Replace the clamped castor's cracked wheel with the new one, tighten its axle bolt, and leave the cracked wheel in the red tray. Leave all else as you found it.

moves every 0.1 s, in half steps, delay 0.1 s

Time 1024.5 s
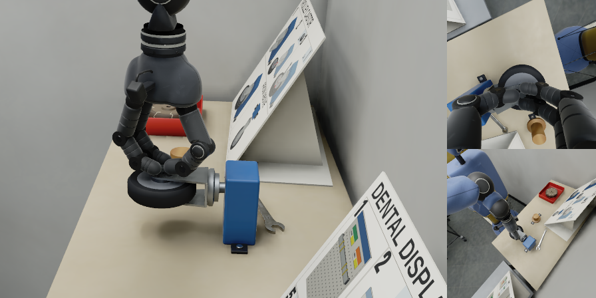C523 R485594459500600500414500551000t500485658i515506659m485506659e443487360

R495498504500598500500
R495498504500598500500e509514495
R496498505500598500500
R496498505500598500500e508512497
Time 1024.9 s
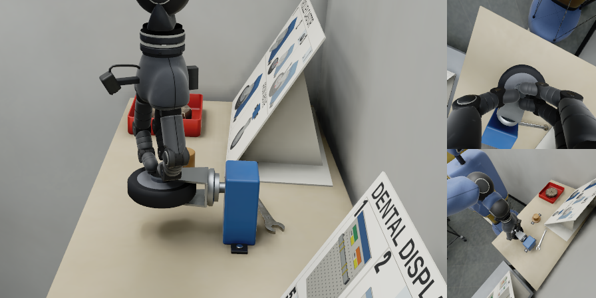C523 R485594459501600500471500596000t500485658i515506659m485505659e444489359

R496498505500596500500
R496498505500594500500t500505498i500498499m500499500e503506498
R498498504500590500500e488482504
R498498504500592500500e489482506
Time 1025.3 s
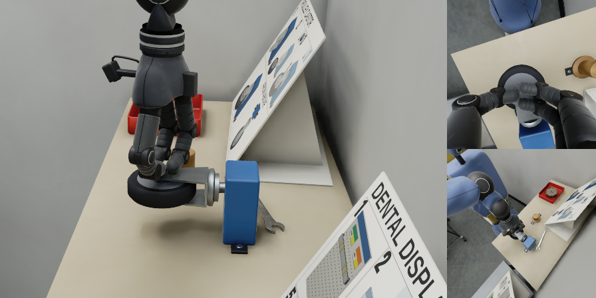C523 R485594459501600500541500591000t500485658i515505659m485505659e446491359

R496498505500594500500
R499498506500596500500e508514494
R499498506500596500500
R499498506500574500500e506510495
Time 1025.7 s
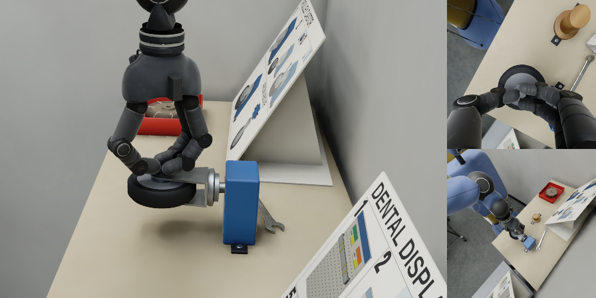C523 R485594459500600500591500542000t500486659i515505659m485505659e445489359

R501500504500532500500
hold
R501500504500500500500
hold
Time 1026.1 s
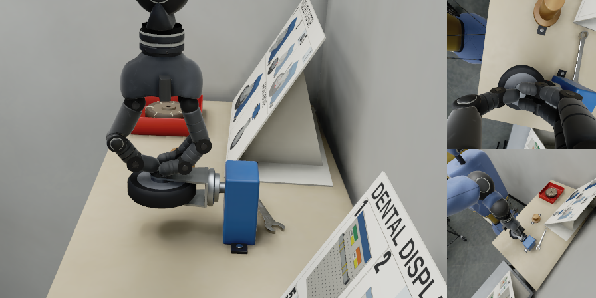C523 R485594459500600500598500519000t500486659i515504659m485505659e446490359

Rt500504498i500500501
Rt500502498i500502500m500501500
Rt500498499i500508501m500507501
Rt500495500i500513501m500513501
R498498504t500494501i500513501m500514501
Rt500495501
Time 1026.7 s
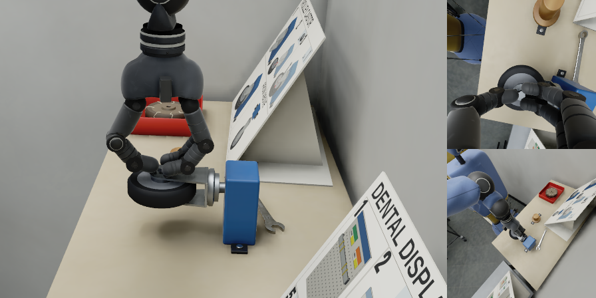C523 R485594459500600500598500519006t500483658i515511659m485511659e446490359

hold
Rt500499500
hold
R498496501500492500500e492492499
